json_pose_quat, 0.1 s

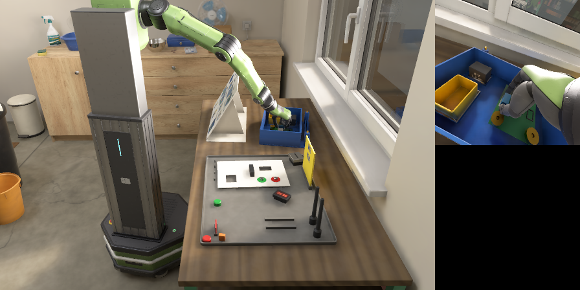R 146 -714 47, 27 1 -96, 6 -100 0, 17, tips 16 24 124, 15 67 125, 6 45 64, -10 42 57. Base. Camera -1430 -762 825, 85 20 -49, 22 -98 -2
{"arm": {"position": [0.146, -0.714, 0.047], "rotation": [0.002, -0.990, -0.027, -0.135], "gripper": 0.017, "thumb": [0.016, 0.024, 0.124], "index": [0.015, 0.067, 0.125], "middle": [0.006, 0.045, 0.064], "ring": [-0.010, 0.042, 0.057]}, "base": [0.000, 0.000, 0.000]}

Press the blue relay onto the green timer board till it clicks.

{"arm": {"position": [0.146, -0.714, 0.048], "rotation": [0.002, -0.990, -0.028, -0.135], "gripper": 0.021, "thumb": [0.016, 0.019, 0.123], "index": [0.016, 0.067, 0.125], "middle": [0.006, 0.044, 0.065], "ring": [-0.010, 0.042, 0.058]}}
